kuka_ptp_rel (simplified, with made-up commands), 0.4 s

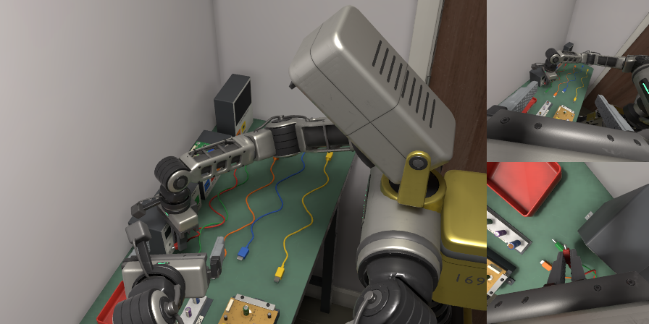R joints 64 17 -65 75 62 -95 1, 520 -74 78, 4 5 -100, 76 -65 0, 11. L joints 48 56 -6 113 -58 85 -21, 379 186 400, 15 -89 -43, -98 -20 8, 110. Torso joints 464. Base. Camera 102 704 1071, 23 -72 -66, -97 -26 -6

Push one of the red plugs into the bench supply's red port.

R: PTP_REL {A1 -2.67, A2 4.14, A3 2.63, A4 6.28, A5 -1.65, A6 -2.61, A7 16.24}
R: GRIP(0.0)
